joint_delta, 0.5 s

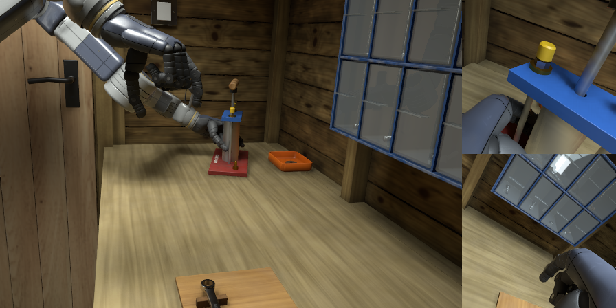R joints 37 54 -58 112 32 -87 29, 529 -115 273, 21 5 -98, 94 26 22, 47, tips 15 4 123, 15 89 124, 6 44 74, -10 40 66, -21 39 59. L joints 1 50 104 78 14 -70 -36, 504 496 55, 70 -39 -60, -49 -87 0, 47, tips 19 -12 125, 23 -79 128, 8 -68 126, -10 -43 56, -22 -42 51. Torso joints 622. Base. Camera 750 -698 377, -20 94 -27, 97 22 5

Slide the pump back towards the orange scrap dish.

R499501500501500498501501t500500500i500500500m500500500r500500500l501500499 L550506484482484485494485t500459488i500501500m498521491r500500500l500500500 B500500500
